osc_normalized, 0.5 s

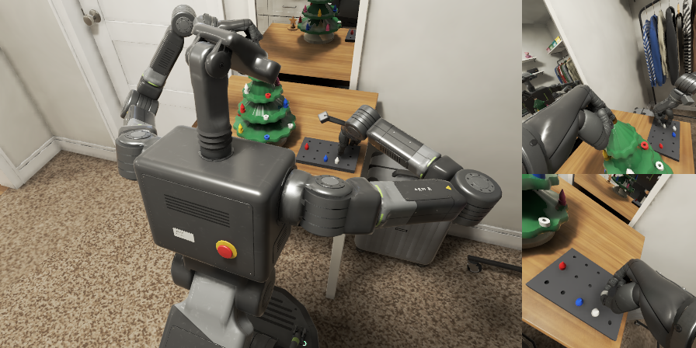R 483 -165 834, -3 18 -98, 99 16 0, 1, tips 15 34 124, 16 57 126, 6 43 73, -10 40 66, -22 39 59. L 502 109 1119, 9 -58 -81, -68 57 -47, 0, tips 21 -44 80, 17 -50 125, 6 -44 74, -10 -40 66, -22 -39 60. Base. Camera -391 -315 1596, 64 32 -70, 39 -92 -7

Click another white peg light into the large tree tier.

[0.011, 0.072, 0.228, 0.000, 0.000, -0.035, 1.00, 0.008, 0.041, -0.012, 0.007, -0.031, -0.015, 0.002, 0.001, -0.023, 0.001, 0.000, -0.026, 0.003, 0.006, -0.023, 0.000, 0.000, 0.000, 0.000, 0.000, 0.000, 1.00, 0.000, 0.000, 0.000, 0.000, 0.000, 0.000, 0.000, 0.000, 0.000, 0.000, 0.000, 0.000, 0.000, 0.000, 0.000, 0.000, 0.000, 0.000]
